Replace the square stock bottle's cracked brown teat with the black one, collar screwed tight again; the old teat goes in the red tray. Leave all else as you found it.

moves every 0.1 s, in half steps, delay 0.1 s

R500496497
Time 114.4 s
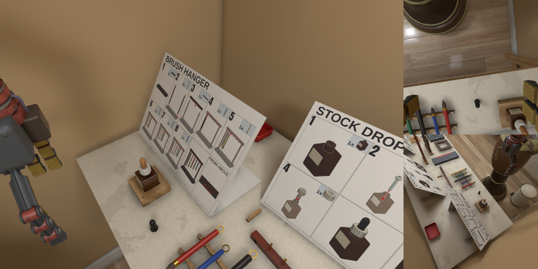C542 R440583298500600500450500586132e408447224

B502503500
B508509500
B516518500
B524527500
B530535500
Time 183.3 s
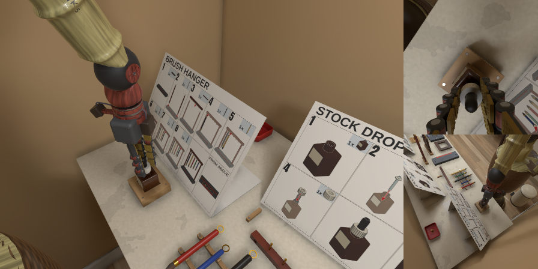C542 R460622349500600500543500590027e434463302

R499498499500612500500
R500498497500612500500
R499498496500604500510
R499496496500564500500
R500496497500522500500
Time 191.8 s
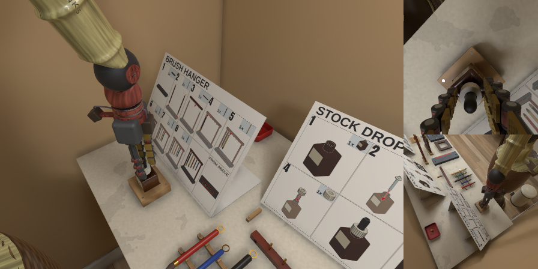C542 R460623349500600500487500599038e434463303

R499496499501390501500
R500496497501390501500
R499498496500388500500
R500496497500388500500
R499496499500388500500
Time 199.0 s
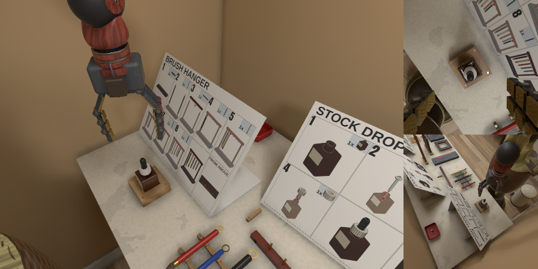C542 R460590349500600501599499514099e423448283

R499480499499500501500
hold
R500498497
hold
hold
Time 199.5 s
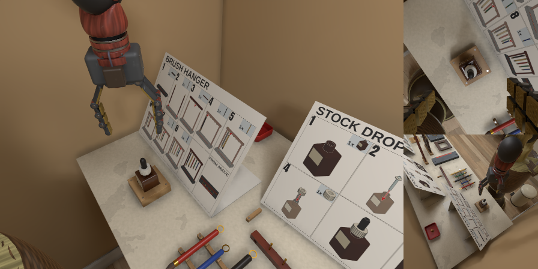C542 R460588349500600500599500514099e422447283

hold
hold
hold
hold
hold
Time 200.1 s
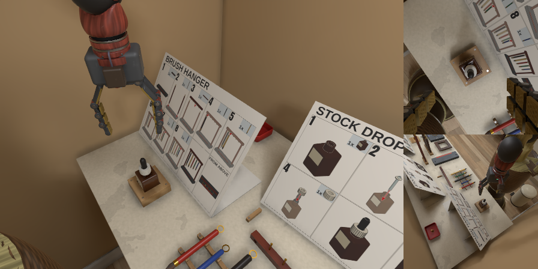C542 R460588349500600500599500514099e422447283

done
